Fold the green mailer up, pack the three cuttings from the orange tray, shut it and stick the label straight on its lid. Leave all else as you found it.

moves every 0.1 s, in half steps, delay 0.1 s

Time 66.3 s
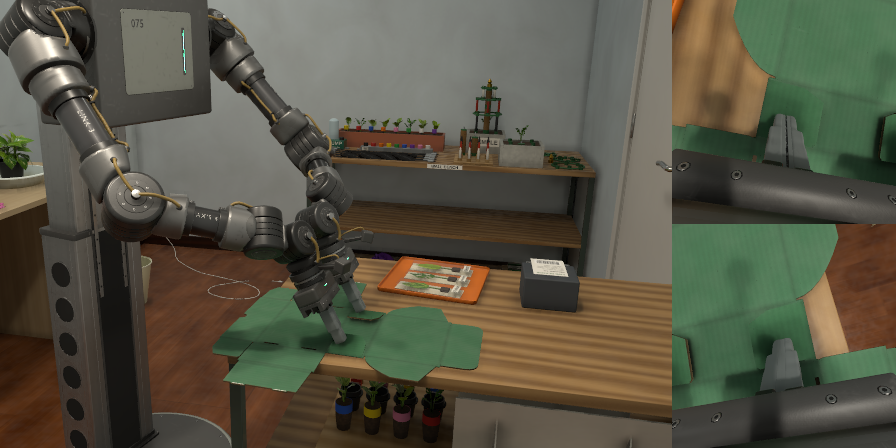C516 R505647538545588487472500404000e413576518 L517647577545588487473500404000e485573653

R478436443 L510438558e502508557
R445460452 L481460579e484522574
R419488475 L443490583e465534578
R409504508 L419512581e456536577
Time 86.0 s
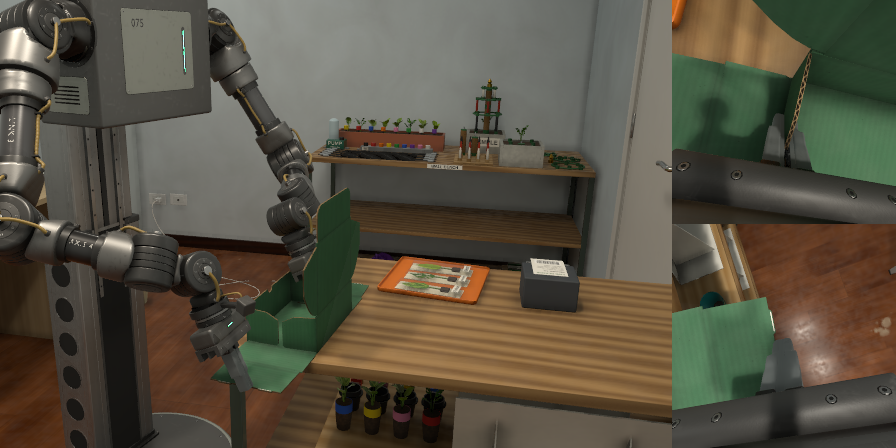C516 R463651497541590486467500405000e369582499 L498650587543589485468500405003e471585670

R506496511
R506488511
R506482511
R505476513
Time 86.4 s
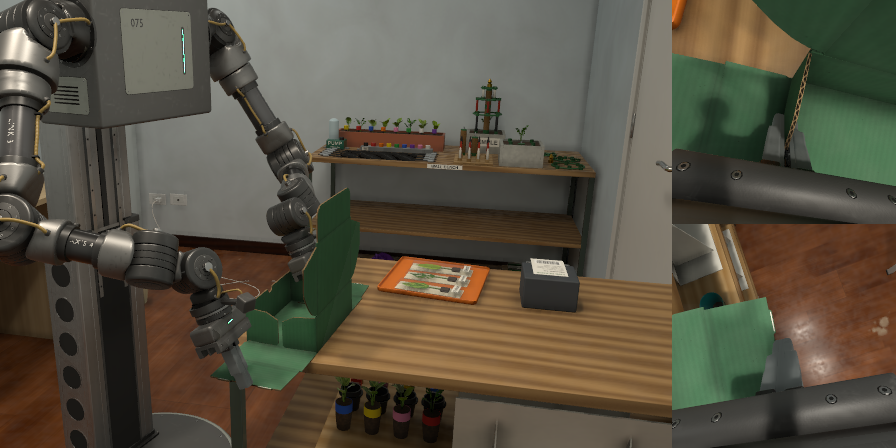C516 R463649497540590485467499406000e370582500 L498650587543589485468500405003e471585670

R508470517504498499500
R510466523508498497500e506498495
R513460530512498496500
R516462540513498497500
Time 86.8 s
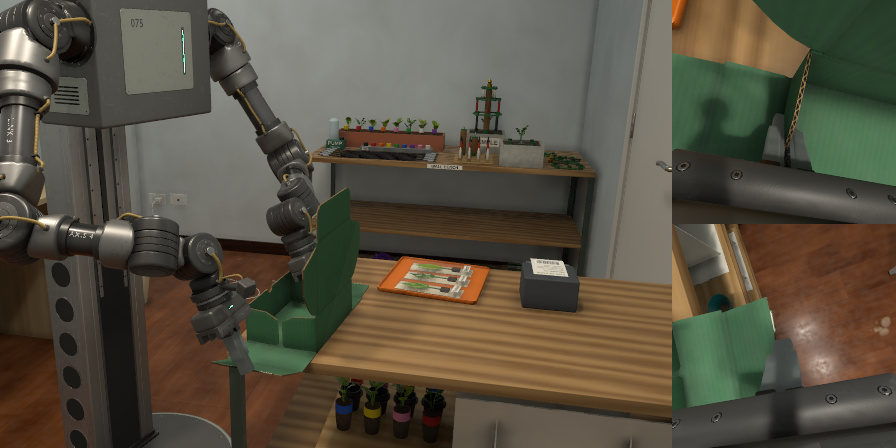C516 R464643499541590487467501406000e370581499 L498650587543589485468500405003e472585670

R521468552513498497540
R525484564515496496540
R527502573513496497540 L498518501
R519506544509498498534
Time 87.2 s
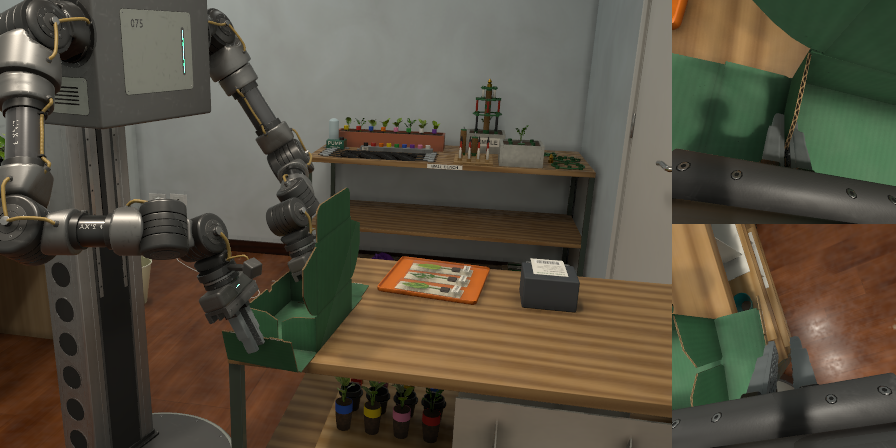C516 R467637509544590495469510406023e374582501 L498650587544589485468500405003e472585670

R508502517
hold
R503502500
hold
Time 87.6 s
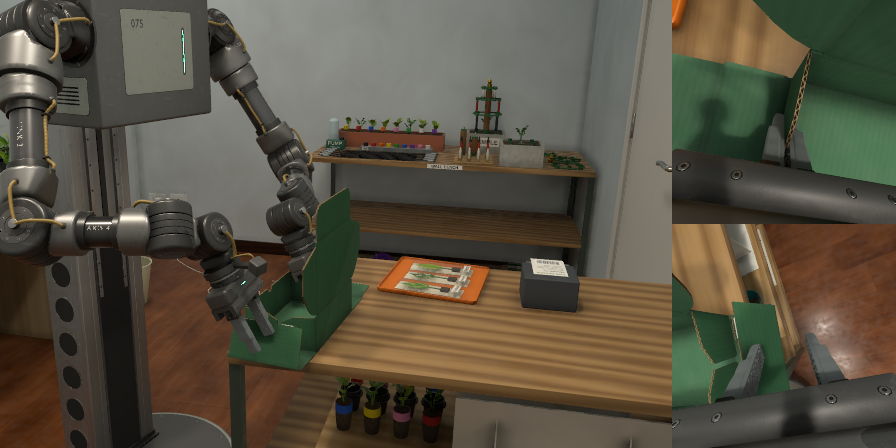C516 R469637513544590498469513406049e375584503 L498650587544589485468500405003e472585670

hold
R496526498500502500500
R489550493498504501500
R485560484488504504500
R487552474479504506500
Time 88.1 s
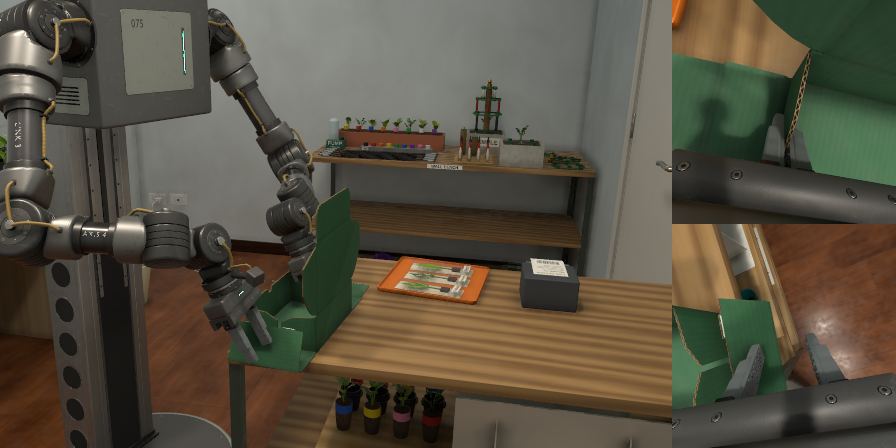C516 R467643512544590496467512406049e373585504 L498650587544589485468500405003e472585670

R491544479481502508500
R496536488487500505500
R502526499
R503514508
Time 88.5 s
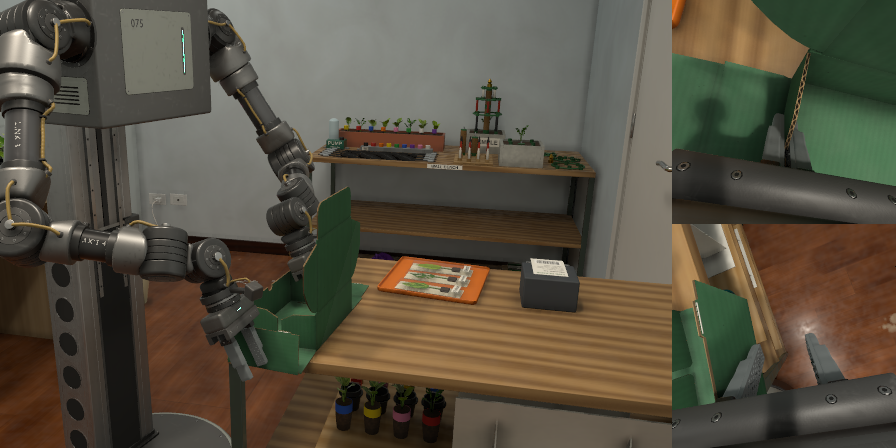C516 R465650508541590485466500406049e371585504 L498650587543589484467499405003e472585671

R505504509
R506500508500500500500
R506494508510498497500
R509486511522496493500
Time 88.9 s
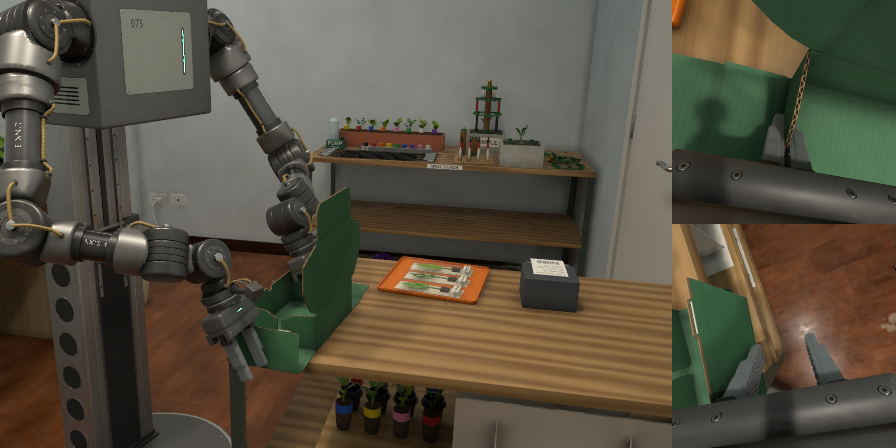C516 R466650509541590485466500406048e371585504 L498650587544589484468499405003e472585671

R511476517531496491500
R513470526535496490500
R517468538537494489500
R521470550537494489500
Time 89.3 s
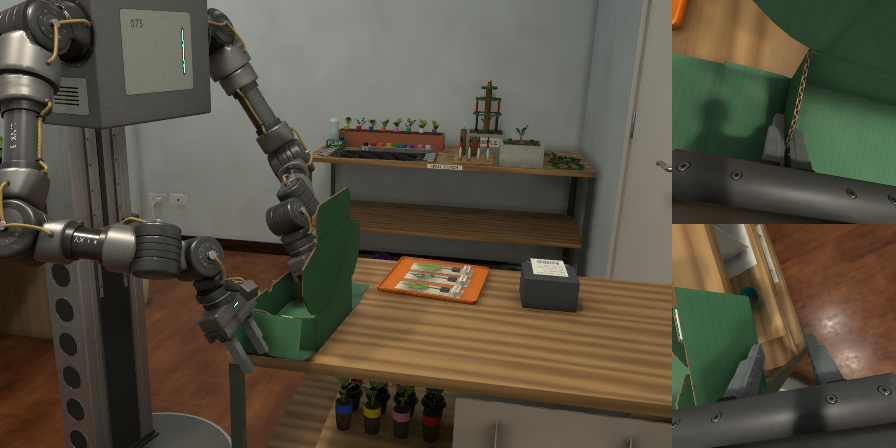C516 R466644511547588505468522408048e370585504 L498650587544589485468500405003e472585670

R524476560539494488500
R526486569540494489500
R526498576538494490500
R526506576538492490500
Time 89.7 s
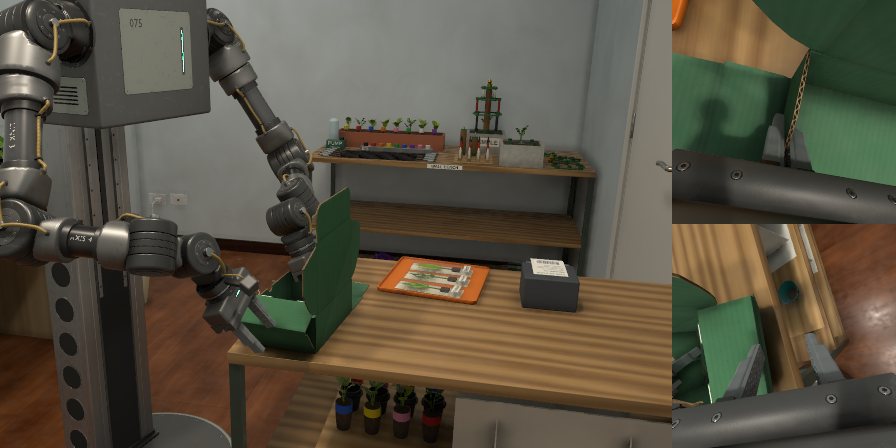C516 R470637520554579529474548416049e371585504 L498650587544589485468500405003e472584670

R520508558535492493500
R512502539533494494500
R513494536528494493500
R517490545519496495500
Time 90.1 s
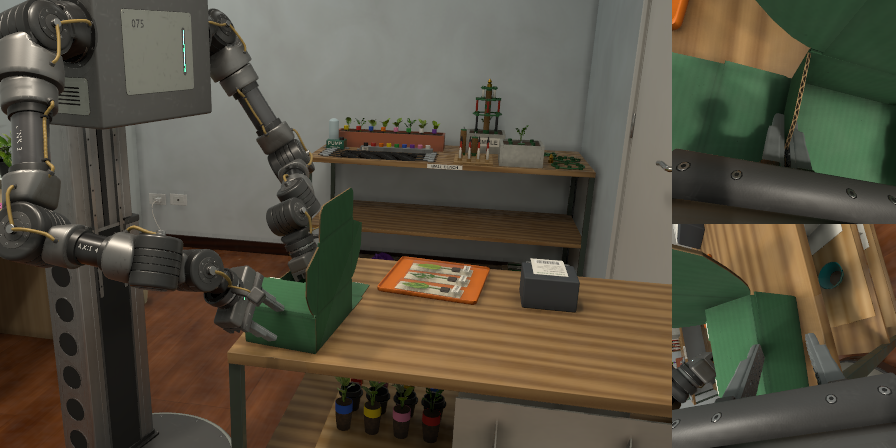C516 R474635530558564551482571432049e374586507 L498650587544589485468500405003e472585670

R520494551498498501500
R520500555478500507500
R519506554467502510500
R515508526463506511494
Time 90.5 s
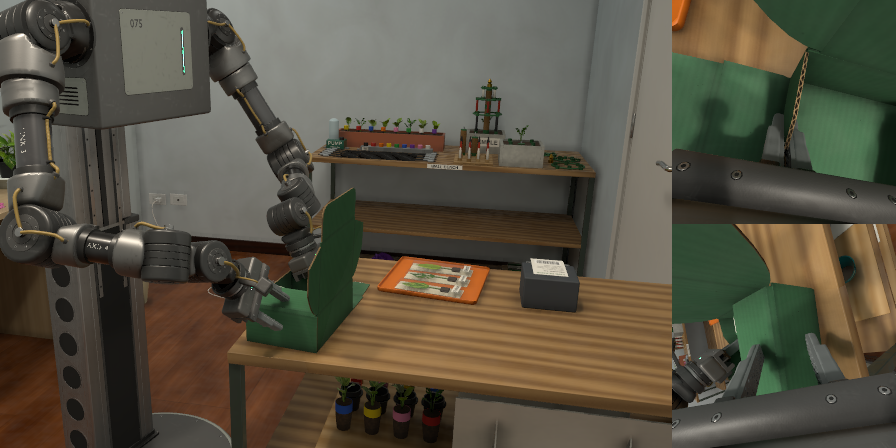C516 R476634539557567548481567428050e376588511 L499650588544589486468500405003e472585671

R505510503461506512500
R501514494463504511486
R501518494464504513500
R502522496464504513490
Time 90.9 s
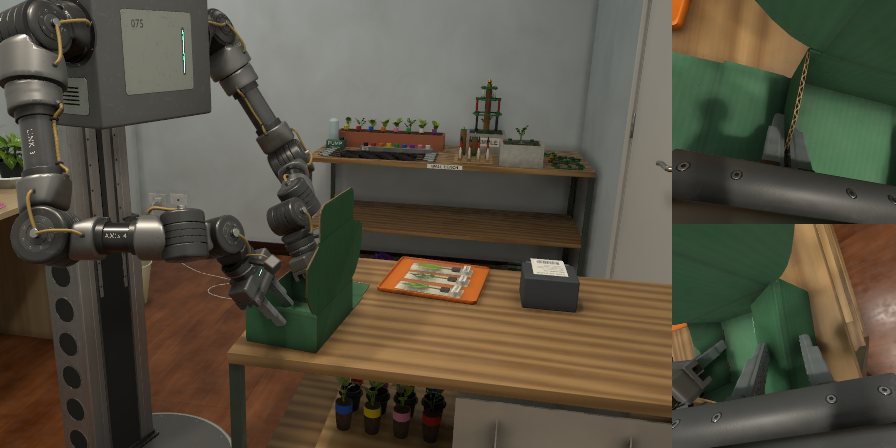C516 R477636540553581526474544414036e379589514 L499650588544589485468500405003e472585671

R501528492461504512500
R501534492463504511490
R501538489464504506482
R503544490466504502500
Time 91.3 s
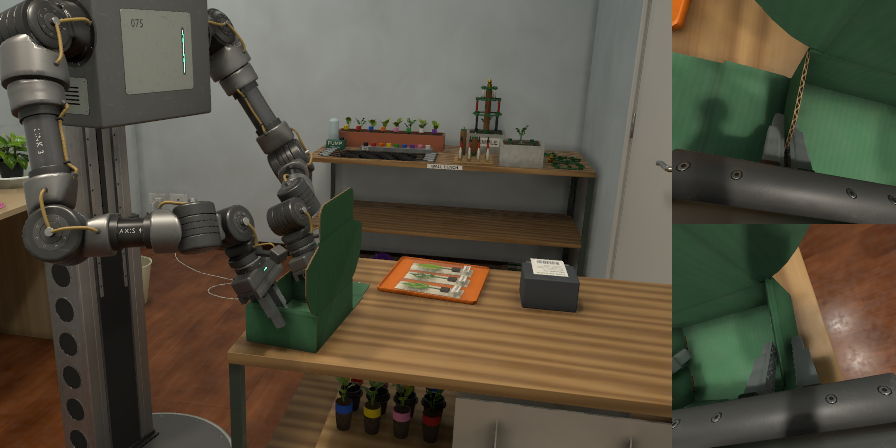C516 R477639539547589501468517407017e382590517 L499650588544589485468500405003e472585670

R505552491473504501500
R507556489481504502500
R507550492491502502500
R505540493497500502500
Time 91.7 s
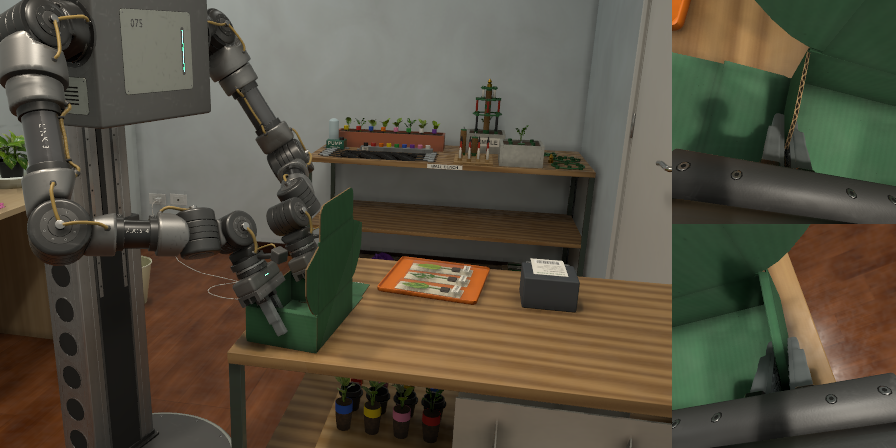C516 R477644537547586483466500406010e384587511 L499650588544589485468500405003e472585670

R502536496500500503497
R503538498
R503542498501500502503
R503550498500500500497
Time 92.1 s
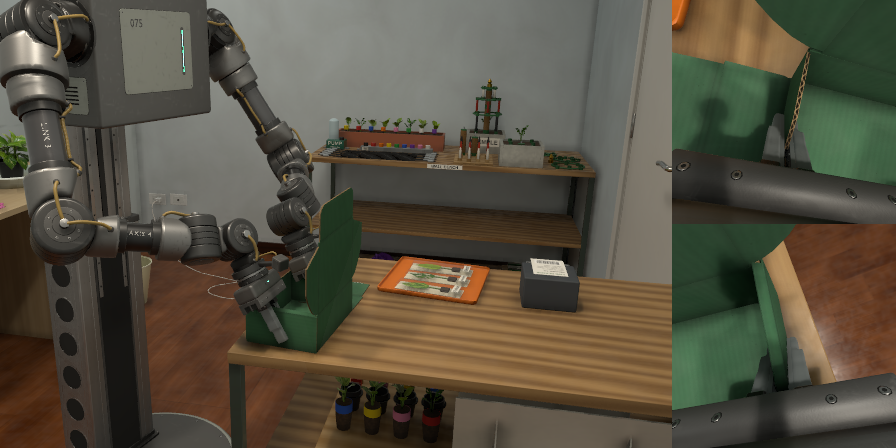C516 R477647537547587483466500406009e385586511 L499650588544589485468500405003e472585670

R502550496
R502544496497500500495
R503542495
hold
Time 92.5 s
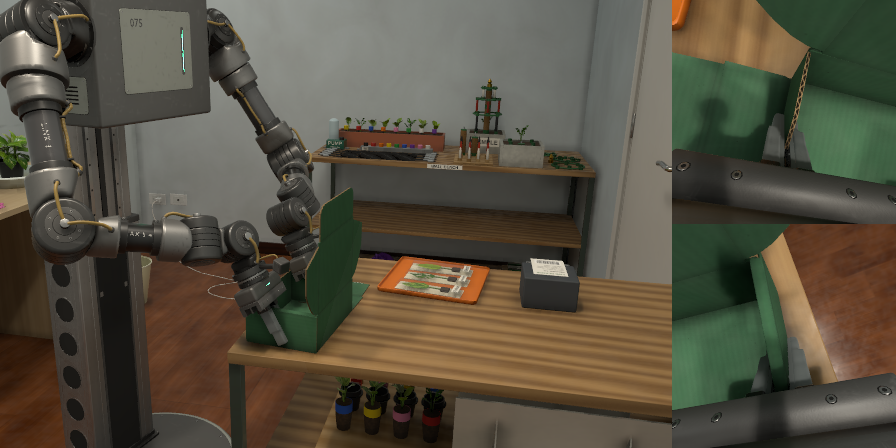C516 R477649537546587484466500406010e385587512 L499650588544589485468500405003e472585670

hold
hold
R503542495498500497500
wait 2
R503544495
R503546495e511490489
hold
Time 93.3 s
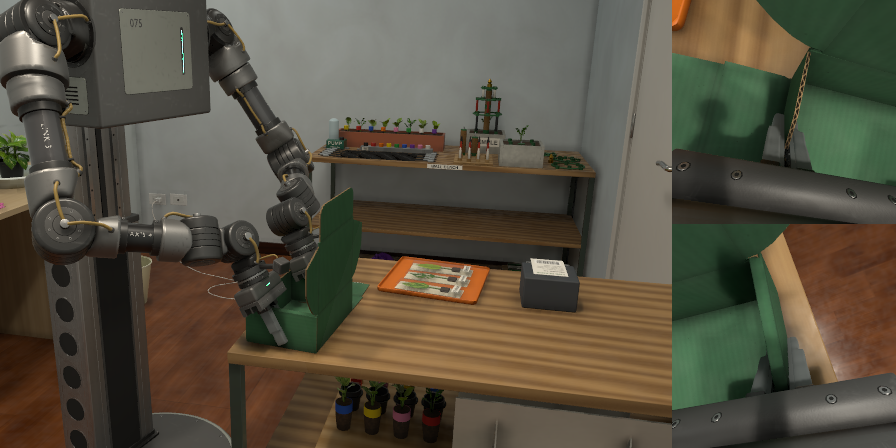C516 R477649537545588484466500406010e385587512 L499650588544588485468500405003e472584670

hold
hold
R503544495 L496510498501500502515
R503542495 L493498498
L476464501
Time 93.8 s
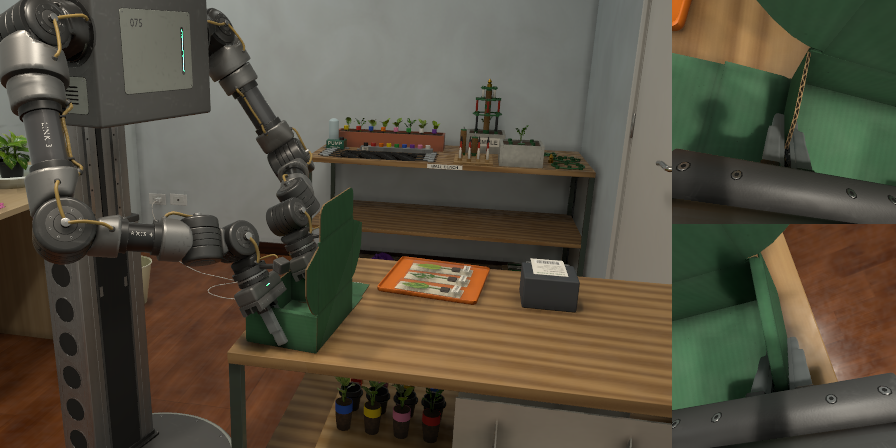C516 R477649537545588484466500406010e386586512 L498650588544588485468500405008e472584670

L463426508
L464408518498500501500
L479416529498502501500
L518446549497502505500
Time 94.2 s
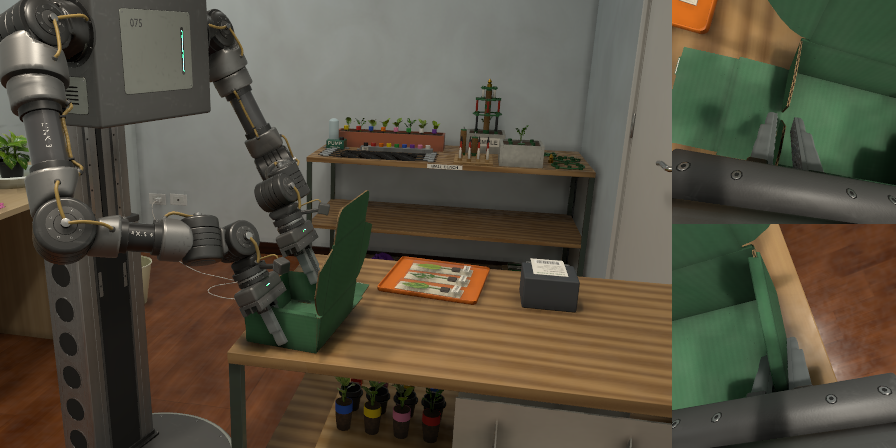C516 R477649537545588483466500406009e386586512 L491635591543589484467499405018e463589674

L552478569495502507482
R505540496 L564508587497502505500
L557524592
L551536597504500499500
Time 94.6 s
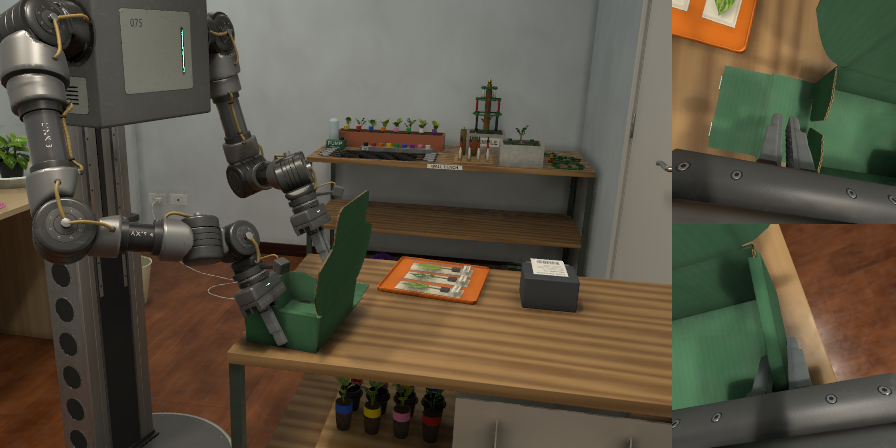C516 R477649537545588483466500406009e386586512 L499631606539590480466495406000e443596679

L544544595508498497500e510482581
L540552590509498498500e534472595
L533558578
L523566548503500500500
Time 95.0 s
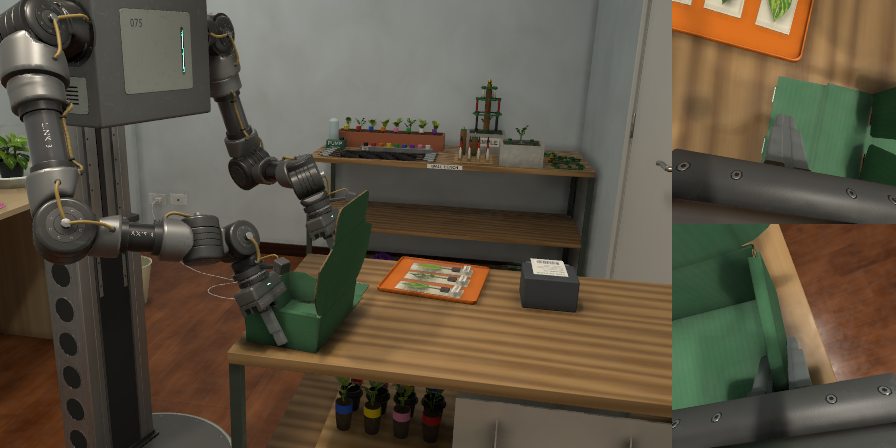C516 R477649537545588483466500406009e386586512 L507639626541590485466499406000e443593694

L510568520
L506550501
L501526489
L499512483
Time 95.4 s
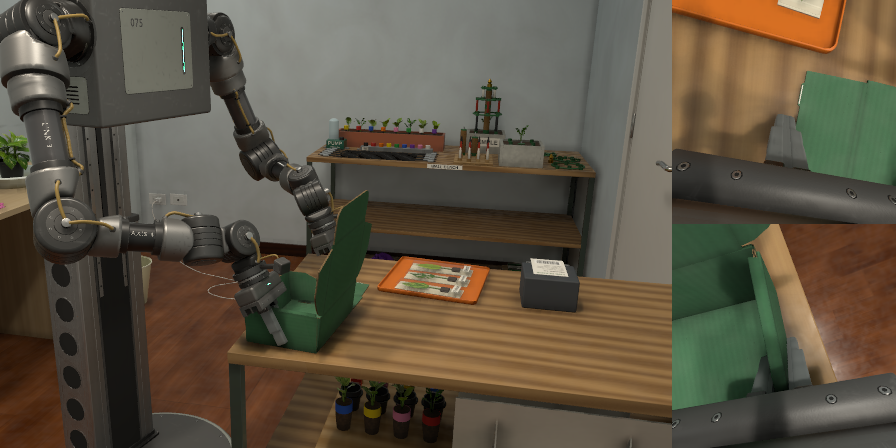C516 R477649537545588483466500406009e386586512 L509650630541590485466500406000e449588704

L498506481
L500504484
L500500487
L500492487
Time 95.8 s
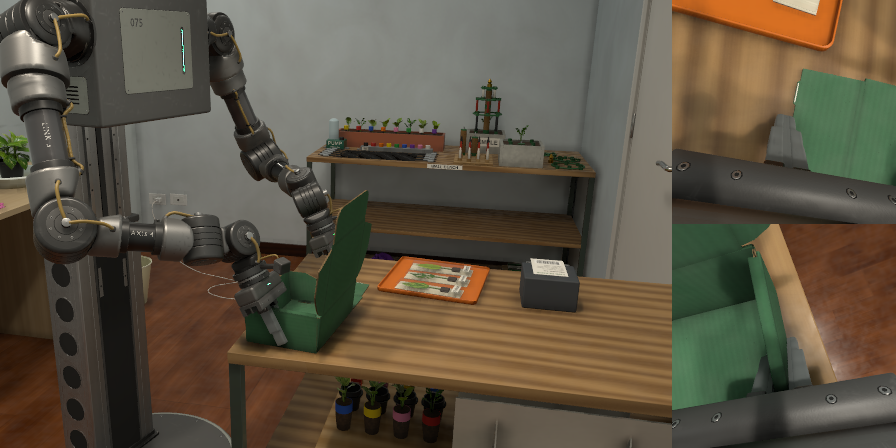C516 R477649537544588483466499406009e386586512 L508651629542590486467501406000e450588703

L502484486
L500478484
L500472480496502501500
L497466474492502503500
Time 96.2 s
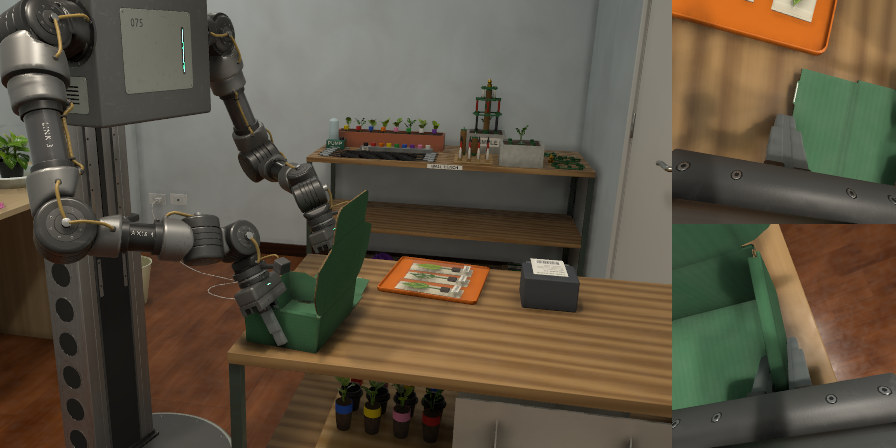C516 R477649537544588483466499406009e386586512 L508647629541590486467501406000e448589702

L494462467489502506500
L491464456489502506500e463528443
L486470447488502504540e470524439
L483486432487502505540e483516450
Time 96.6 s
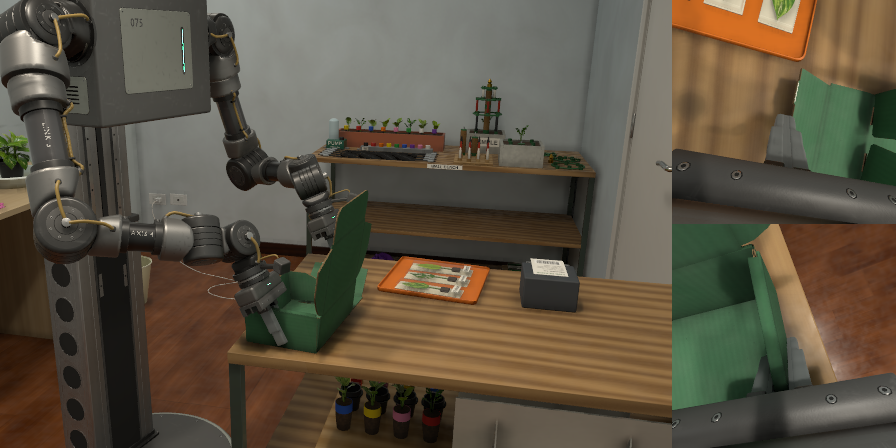C516 R477649537544588483465499406009e386586512 L506638624539590480466494406000e441594694

L480504426488502507540
L490506452494502505540
R505540496 L500504480498502501539
hold
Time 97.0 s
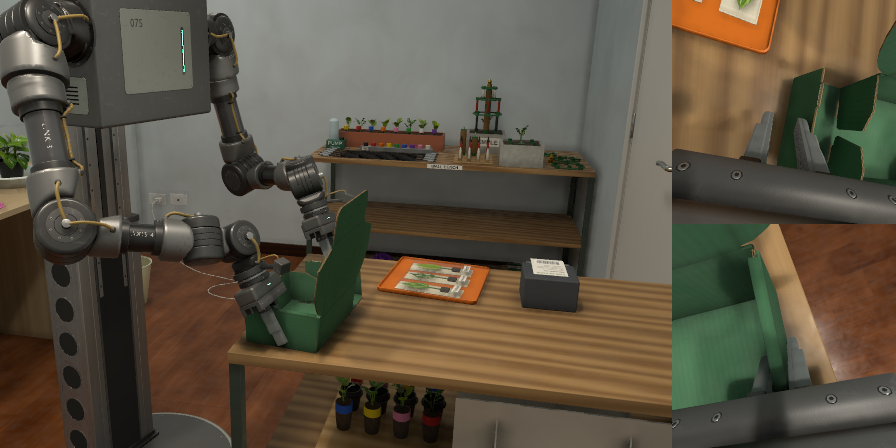C516 R477649537544588483465500406009e386586512 L503637613536589474465487407033e439596686

hold
hold
hold
L507528499
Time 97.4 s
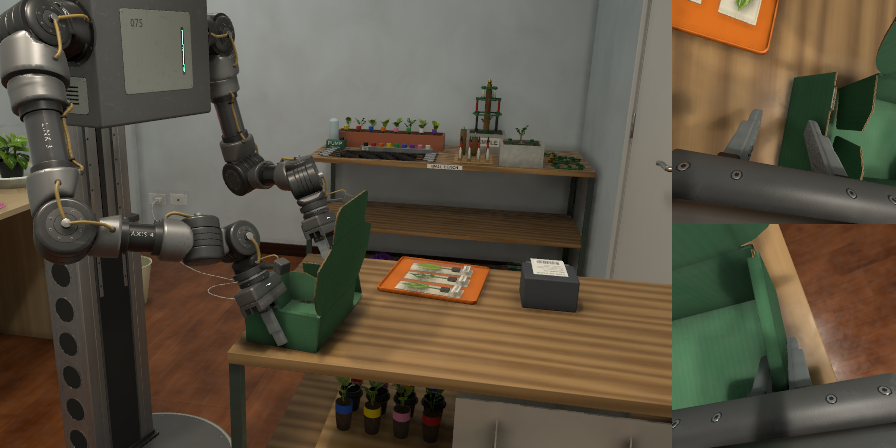C516 R477649537544588483465500406009e386586512 L503637613537589474465487407050e440596686

L511552504501498502500
L516560518510498497500
L517556525519498492500
L513546520519498492500
